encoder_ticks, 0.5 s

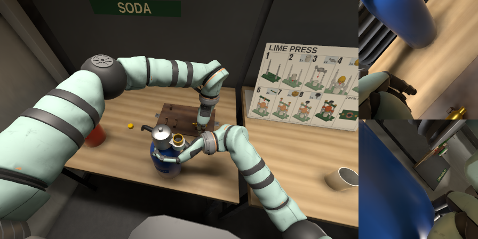R joints 32 11 -32 104 125 -80 -130, 348 122 175, 25 97 1, -97 25 0, 44, tips 3 12 104, 14 75 107, 3 62 105. L joints 97 25 -91 69 -101 96 30, 520 20 86, 41 0 -91, 91 0 41, 60, tips 13 10 103, 13 -88 104, 6 -37 62. Torso joints 222. Base. Head 12 43. Camera 150 16 559, 60 15 -78, 21 -98 -3
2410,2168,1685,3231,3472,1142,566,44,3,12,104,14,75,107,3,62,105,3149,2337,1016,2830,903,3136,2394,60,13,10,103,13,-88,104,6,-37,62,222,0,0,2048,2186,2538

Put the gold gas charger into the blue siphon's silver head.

2422,2183,1672,3230,3481,1156,553,46,3,10,104,14,77,107,3,63,105,3133,2313,1008,2782,901,3126,2370,40,13,-5,104,13,-74,105,6,-37,62,221,0,0,2048,2184,2538
